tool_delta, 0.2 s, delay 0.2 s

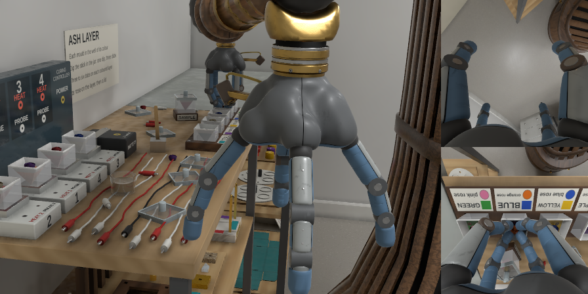R 21 339 1680, 0 100 0, -82 0 -58, 15, tips 0 -17 178, 17 0 178, 0 18 178, -17 0 178. L 85 259 569, 0 100 0, 3 0 100, 195, tips 0 110 179, 110 0 179, 0 -110 179, -110 0 179. Camera 399, 1 27 96, 100 -3 0

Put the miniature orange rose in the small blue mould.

R500500494500500500504t500497500i503500501m500503501r497500500 L499500500500500500500
